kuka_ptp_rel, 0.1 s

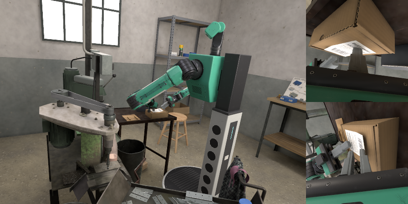R joints 70 37 -113 87 -9 18 -20, 589 -54 278, 16 85 -51, -9 -50 -86, 13. L joints 40 35 -69 94 55 -36 -7, 599 49 261, 37 -62 -69, 85 52 0, 0. Torso joints 651. Base. Camera -765 1164 836, 75 -60 -27, -60 -79 9

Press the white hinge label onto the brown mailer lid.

R: PTP_REL {A1 0.90, A2 1.40, A3 -0.41, A4 1.16, A5 -0.20, A6 0.43, A7 0.29}
L: GRIP(0.5)
